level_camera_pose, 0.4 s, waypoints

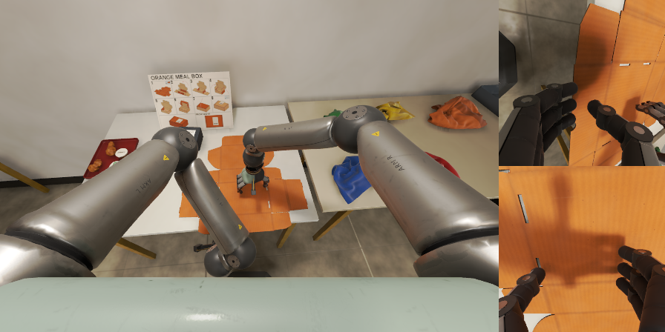R 14 736 413, -1 100 6, -100 0 -9, 93, tips 0 -57 146, 23 54 147, 0 54 147, -23 53 147. L -85 731 203, -3 85 52, -6 -52 85, 13, tips 0 16 144, 23 -14 147, 0 -14 147, -23 -14 147. Base. Head 0 54. Camera 776, 0 82 58, 100 0 0
R504684353499600506400500491093t500500500i500500500m500500500r500500500 L479683301497585552494448585013t500500500i500500500m500500500r500500500 B500500500 E500500

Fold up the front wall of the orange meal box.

R505687353499600506400500492090t500503499r500501500 L479683301497585552494448585012t500500501i500500501m500500501r500500501
